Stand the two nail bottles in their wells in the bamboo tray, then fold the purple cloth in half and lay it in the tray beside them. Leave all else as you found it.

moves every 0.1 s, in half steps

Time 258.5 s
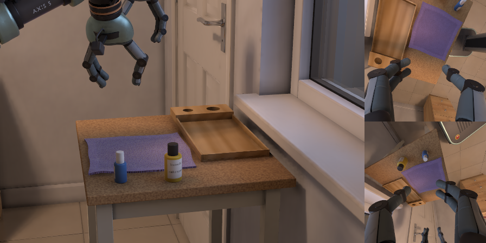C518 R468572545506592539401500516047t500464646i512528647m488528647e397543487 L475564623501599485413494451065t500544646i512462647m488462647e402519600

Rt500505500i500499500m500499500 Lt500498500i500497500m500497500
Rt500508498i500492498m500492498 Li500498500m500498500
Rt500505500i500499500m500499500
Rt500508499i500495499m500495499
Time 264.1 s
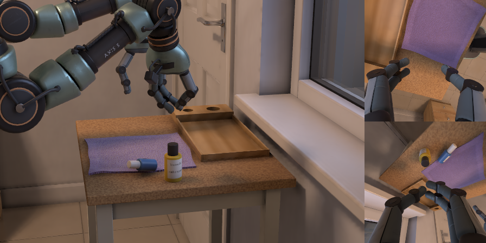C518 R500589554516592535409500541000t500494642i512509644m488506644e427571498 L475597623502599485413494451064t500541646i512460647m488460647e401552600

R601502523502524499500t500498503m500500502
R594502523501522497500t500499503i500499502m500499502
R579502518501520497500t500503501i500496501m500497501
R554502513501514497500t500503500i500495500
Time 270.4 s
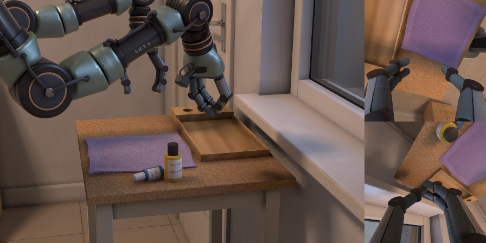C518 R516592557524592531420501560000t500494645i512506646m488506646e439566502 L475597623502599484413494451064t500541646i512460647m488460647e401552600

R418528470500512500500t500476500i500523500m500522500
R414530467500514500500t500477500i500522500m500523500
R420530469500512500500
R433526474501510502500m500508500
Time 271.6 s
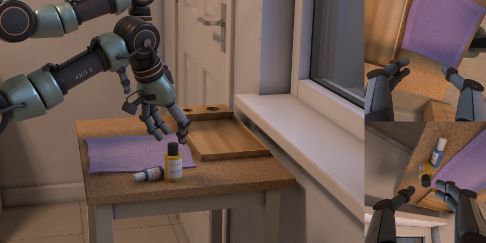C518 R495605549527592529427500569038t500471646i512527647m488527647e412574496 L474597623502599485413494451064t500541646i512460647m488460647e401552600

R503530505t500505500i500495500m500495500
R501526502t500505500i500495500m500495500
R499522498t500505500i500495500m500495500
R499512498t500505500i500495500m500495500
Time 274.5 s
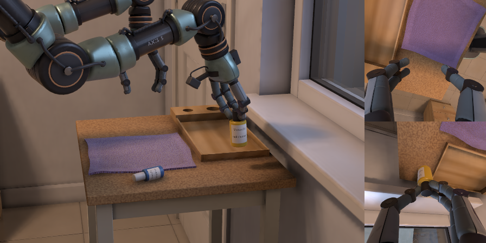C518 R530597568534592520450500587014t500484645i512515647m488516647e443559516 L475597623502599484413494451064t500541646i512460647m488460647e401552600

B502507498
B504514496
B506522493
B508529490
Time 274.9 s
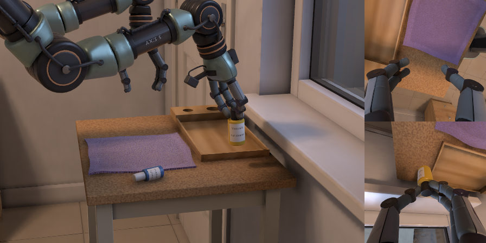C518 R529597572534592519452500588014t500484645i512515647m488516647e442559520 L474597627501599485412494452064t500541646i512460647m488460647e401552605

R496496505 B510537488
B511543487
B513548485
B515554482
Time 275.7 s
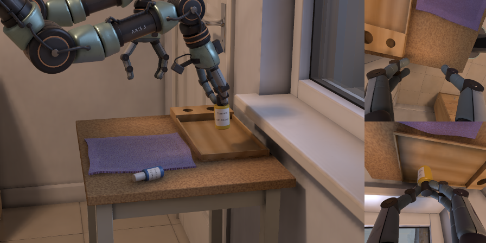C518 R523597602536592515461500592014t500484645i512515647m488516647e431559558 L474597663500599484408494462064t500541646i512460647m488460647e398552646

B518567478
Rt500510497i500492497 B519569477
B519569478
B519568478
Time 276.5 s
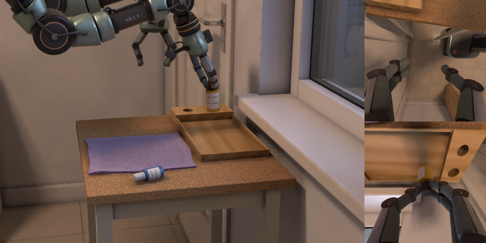C518 R519597638538592511473500596014t500484645i512515646m488516647e422559606 L478597705498599484404494474064t500541646i512460647m488460647e401552698

B513550483
B512542486
B510536488
B508530490
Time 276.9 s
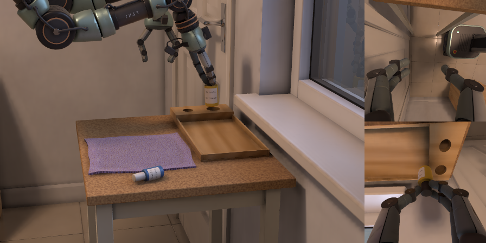C518 R518597650538592509477500597014t500484645i512515646m488516647e420559623 L481597718497599484403494478064t500541646i512460647m488460647e404552716

B506523493
B505517495
B502509497
hold
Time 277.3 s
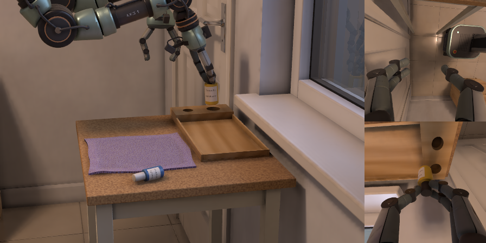C518 R519597654538592508479500598014t500484645i512515646m488516647e420559630 L482597723497599484402494479064t500541646i512460647m488460647e405552723

hold
hold
hold
hold
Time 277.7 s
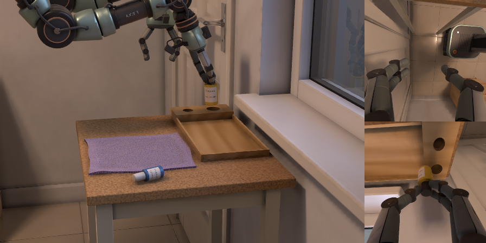C518 R518597653538592509478500598014t500484645i512515646m488516647e420559629 L482597722497599485402494479064t500541646i512460647m488460647e405552722

hold
hold
hold
hold
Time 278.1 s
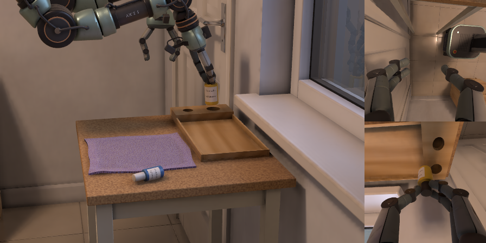C518 R518597653538592509478500598014t500484645i512515646m488516647e420559629 L482597722497599485402494479064t500541646i512460647m488460647e405552722

hold
R502502518499500503500
R509508535502500506500
R511510546502500506500
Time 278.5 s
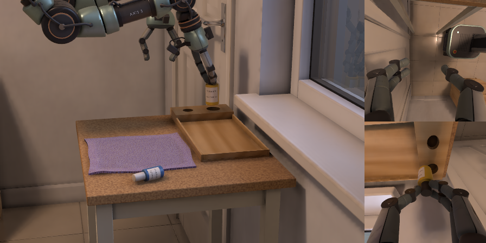C518 R520599658535593509479499598014t500484645i512515646m488516647e422556632 L482597722497599485402494479064t500541646i512460647m488460647e405552722

R510512541500500507500
R506516527
R499520510
R496524501
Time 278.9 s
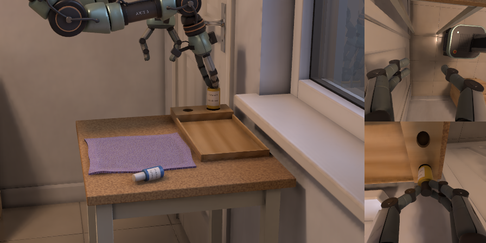C518 R521604663533594509479498598014t500484645i512515646m488516647e425552635 L482597722497599485402494479064t500541646i512460647m488460647e405552722

R497526499
R499526498
R497524499
R497512499
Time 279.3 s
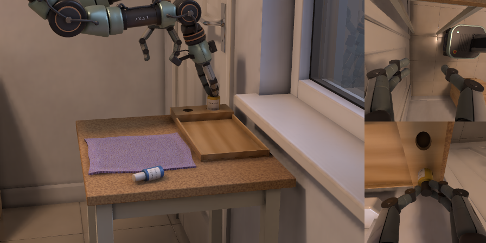C518 R521609663533594509479498598014t500484645i512515646m488516647e425552635 L482597722497599485402494479064t500541646i512460647m488460647e405552722

hold
hold
R497498499t500505498i500496498m500495498
R497492499t500499500i500499500m500499500
R494480499t500498500i500501500m500502500
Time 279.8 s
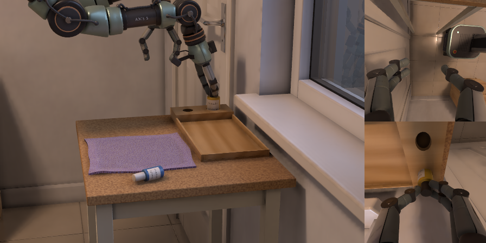C518 R521609663533594509479498598015t500483646i512516646m488516647e425553635 L482597722497599485402494479064t500541646i512460647m488460647e405552722

R491466494t500498500i500503500m500503500
R482454476502498499500t500497500i500504500m500504500
R474450453502496499500t500493500i500508500m500508500
R467472424501494497500t500485500i500515500m500515500
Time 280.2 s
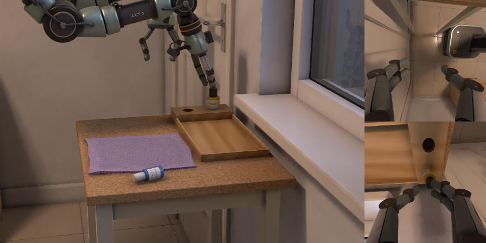C518 R518600658533594510477498597024t500479646i512520647m488520647e422557632 L482597722497599485402494479064t500541646i512460647m488460647e405552722

R466496403501492497500t500483500i500517500m500516500
R464510397501492497500
R466510396502492496500
R466510396502492496500
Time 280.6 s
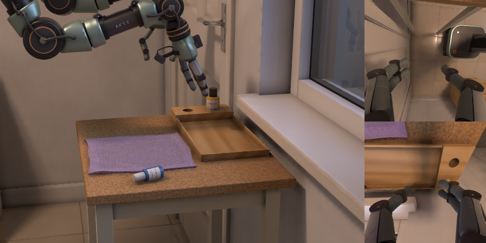C518 R511601636535593513471498596055t500463646i512536647m488535647e414565614 L482597722497599485402494479064t500541646i512460647m488460647e405552723

R464508397501492497500i500501500
R464508397501492497500
R464508397502492496500
R465510399501492494500
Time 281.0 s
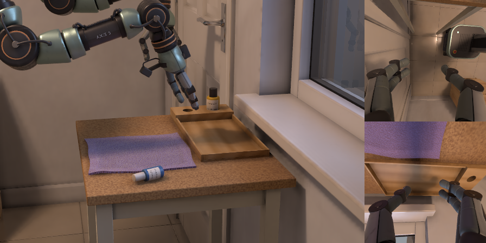C518 R503603614537592516465497594057t500462646i512536647m488536647e405565589 L482597722497599485402494479064t500541646i512460647m488460647e405552723

R465510399499492496500
R465508399501492497500
R464508397501492497500
R465508399501494494500
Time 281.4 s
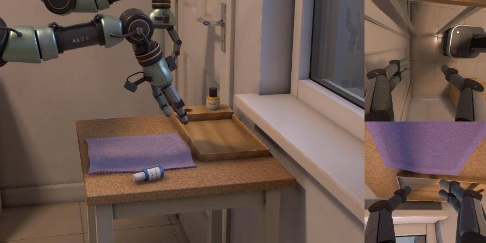C518 R496606591538591519460498591057t500462646i512536647m488536647e395556565 L482597722497599485402494479064t500541646i512460647m488460647e405552723

R464508397501492494500
R462508398502492496500
R463508400502492496500
R463508400499492496500
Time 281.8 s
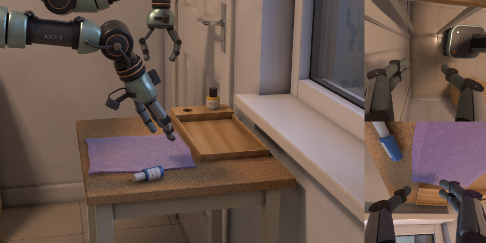C518 R488608569540589522454498589057t500462646i512536647m488536647e388537546 L482597722497599485402494479064t500541646i512460647m488460647e405552723

R466508403499492496500
R473504422499494496500
R479502442501496497500
R486500471
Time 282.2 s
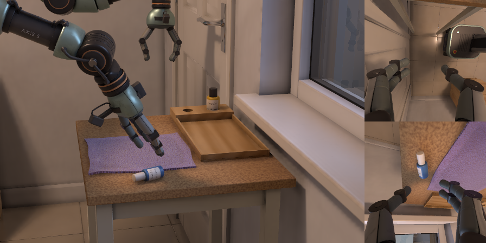C518 R483610551541588524450500587057t500462646i512536647m488536647e386524538 L482597722497599485402494479064t500541646i512460647m488460647e405552723

R493498493
hold
hold
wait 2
R497494502
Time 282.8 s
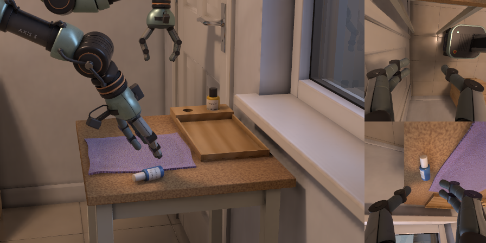C518 R482610550541588524450500587057t500462646i512536647m488536647e386523538 L482597722497599485402494479064t500541646i512460647m488460647e405552723

hold
R497496502
hold
hold
R498516501499498498500t500504500i500496500m500496500
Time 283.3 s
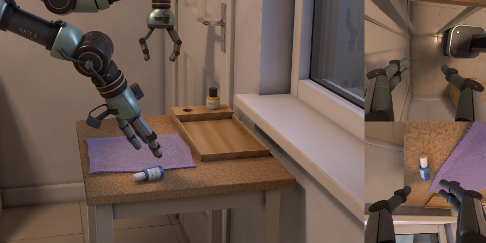C518 R482610550541588524450500587057t500462646i512536647m488536647e386523538 L482597722497599485402494479064t500541646i512460647m488460647e405552723

R501538502499494498500t500505500i500495500m500495500
R502548503t500505500i500495500m500495500
R502546503500496500500t500506500i500495500m500495500
R499542503t500506500i500495500m500495500
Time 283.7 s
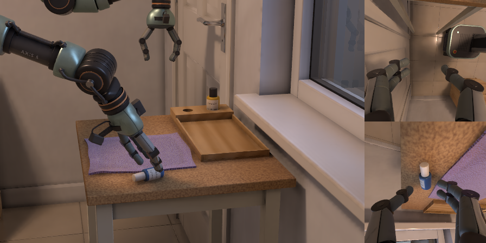C518 R483620550541588526447500585046t500468646i512531647m488531647e386537545 L482597722497599485402494479064t500541646i512460647m488460647e405552723

R497534502t500506500i500495500m500495500
R496518501t500506500i500495500m500494500
Rt500506500i500495500m500494500
Rt500506500m500494500
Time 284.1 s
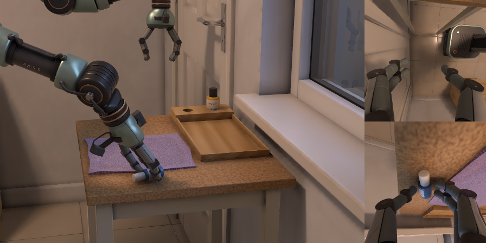C518 R483624550541588526447500585033t500475646i512527647m488524647e387541548 L481596722497599485402494479064t500541646i512460647m488460647e405552723

Rt500506500i500495500m500494500
Rt500506500i500495500m500494500
Rt500506500m500494500
R499502498499500498500t500501500i500495500m500499500
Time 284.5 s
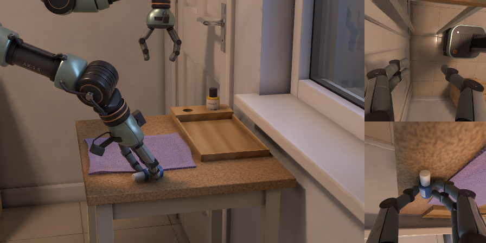C518 R483624550540588526447500585025t500481646i512526647m488520647e387541548 L481597722497599485402494479064t500541646i512460647m488460647e405552723

Rt500500499i500494500
hold
R499500498t500503499i500498499m500497499
R499496498t500507498i500496499m500494498
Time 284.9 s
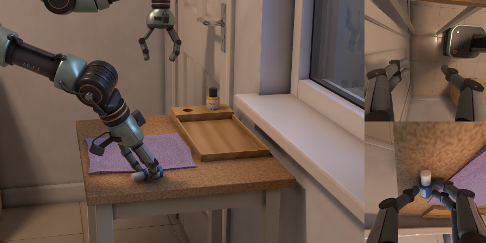C518 R483624551541588526447499584025t500480646i512526647m488520647e387541548 L481597722497599485402494479064t500541646i512460647m488460647e405552723

R499490498t500511497i500493498m500491497
R497478499i500493498m500490497
R496466501t500507497i500495498m500491497
R498444501i500496499
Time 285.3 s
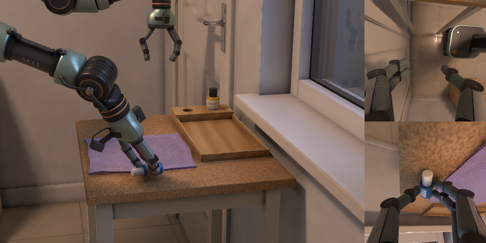C518 R483621550541588526447500585021t500483645i512523646m488520647e386537545 L482597722497599485402494479064t500541646i512460647m488460647e405552723

R498426501497498499500
R498430504485494503500
R497446507473490506500
R498470508465486509500
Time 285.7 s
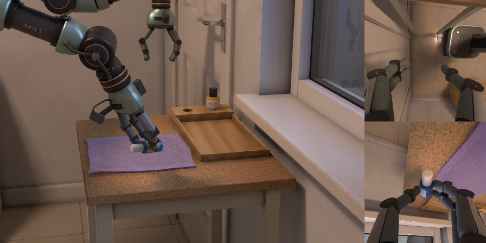C518 R483608550538591518443508582021t500483645i512523646m488519647e388522538 L482597722497599485402494479064t500541646i512460647m488460647e405552723

R499490506460484512500
R501498504461484513500
R501500504461484513500
R499500506459484515500t500507498
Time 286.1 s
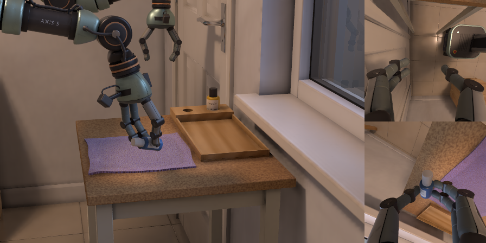C518 R483607551529596494432524569021t500483645i512523646m488519647e389533543 L482597722497599485402494479064t500541646i512460647m488460647e405552723

R500500507459484515500t500508498i500496499
R500500507460484516500
R499500506462484518500t500509497i500495499m500490497
R499502506461486521500t500508497i500496499m500491497
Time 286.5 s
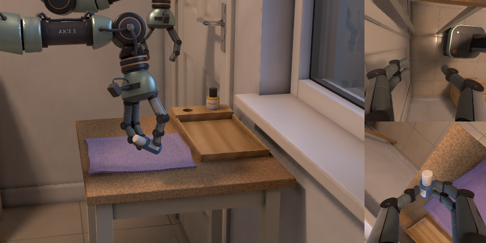C518 R483608551519593469421533552021t500483646i512523646m488519647e394549556 L482597722497599485402494479064t500541646i512460647m488460647e405552723

R499502506462486522500t500509497i500495499m500490497
R499502506462486522500t500508497i500496499m500491497
R499502506462486522500t500507497
R499502506463486524500t500508497
